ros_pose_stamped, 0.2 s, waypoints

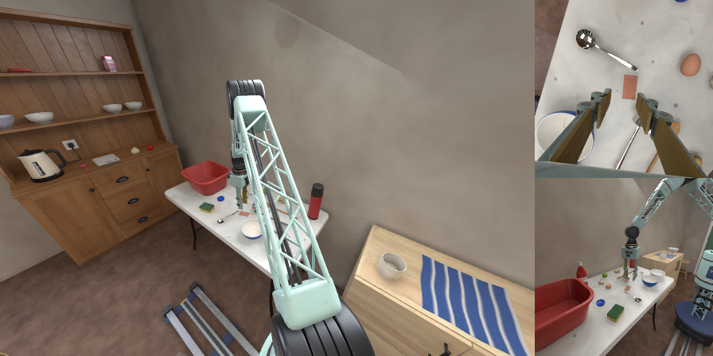R 741 -499 853, -2 2 -100, 29 -96 -3, 53. Base. Camera 35 139 1633, 52 -67 -53, -79 -61 0
pose: {position: {x: 0.7407, y: -0.4993, z: 0.8530}, orientation: {x: -0.989, y: -0.149, z: 0.007, w: 0.013}}
gripper: {position: 0.0530}
base: {forward: 0.0000, left: 0.0000, turn_left: 0.000}

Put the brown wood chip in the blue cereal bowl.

pose: {position: {x: 0.7485, y: -0.5108, z: 0.7914}, orientation: {x: -0.985, y: -0.172, z: -0.001, w: 0.001}}
